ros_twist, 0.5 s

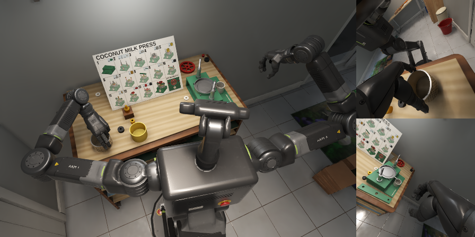R 365 -369 321, 0 0 -100, 98 18 0, 28, tips 15 25 124, 24 68 125, 7 68 125, -10 40 66, -22 40 59. L 320 396 71, 0 0 -100, 85 52 0, 96, tips 15 12 123, 23 -105 125, 7 -106 125, -10 -40 66, -21 -39 60. Base. Camera -229 138 977, 54 -12 -83, -19 -98 1

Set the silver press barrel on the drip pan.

right_twist: {linear: {x: -0.001, y: 0.000, z: 0.000}, angular: {x: 0.00, y: 0.00, z: 0.00}}
right_gripper: {position: 0.028}
right_thumb: {thumb_x: 0.000, thumb_y: 0.000, thumb_z: 0.000}
right_index: {index_x: 0.000, index_y: 0.000, index_z: 0.000}
right_middle: {middle_x: 0.000, middle_y: 0.000, middle_z: 0.000}
right_ring: {ring_x: 0.000, ring_y: 0.000, ring_z: 0.000}
right_little: {little_x: 0.000, little_y: 0.000, little_z: 0.000}
left_twist: {linear: {x: -0.003, y: 0.001, z: -0.003}, angular: {x: 0.00, y: 0.00, z: 0.00}}
left_gripper: {position: 0.090}
left_thumb: {thumb_x: -0.001, thumb_y: -0.012, thumb_z: 0.003}
left_index: {index_x: 0.001, index_y: 0.005, index_z: 0.001}
left_middle: {middle_x: 0.001, middle_y: 0.018, middle_z: 0.001}
left_ring: {ring_x: 0.000, ring_y: 0.000, ring_z: 0.000}
left_little: {little_x: 0.000, little_y: 0.000, little_z: 0.000}
cmd_vel: {linear: {x: 0.000, y: 0.000}, angular: {z: 0.000}}
